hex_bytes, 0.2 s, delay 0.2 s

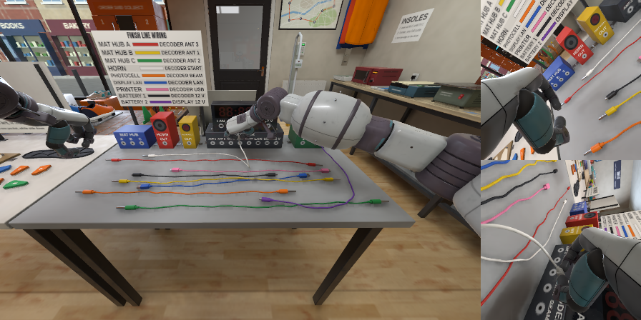R -7 308 662, 2 75 66, -100 0 3, 0, tips 24 44 134, 27 72 136, 9 56 79. L -496 246 432, -26 96 10, -1 10 -100, 5, tips 24 -40 133, 26 -77 135, 9 -54 93. Base. Head 0 33. Camera 396, 0 55 84, 100 0 0

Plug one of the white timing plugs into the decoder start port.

8A27E88A8800800800FFF80980A7F4800800800800800800800800800800800800F39800800800800800800800800800800800800800800
